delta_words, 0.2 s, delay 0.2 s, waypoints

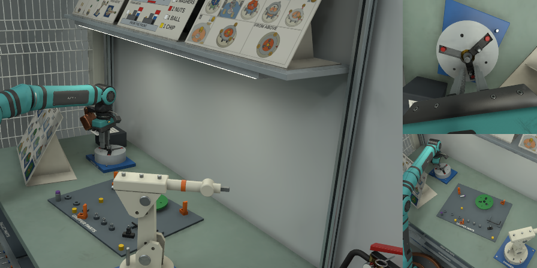R -389 718 1880, 0 100 0, -41 0 -91, 21. Base. Camera 797, 1 33 94, 100 -4 0

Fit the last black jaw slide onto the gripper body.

R right 10 up 40 near 30 tipaway 0 B500500500
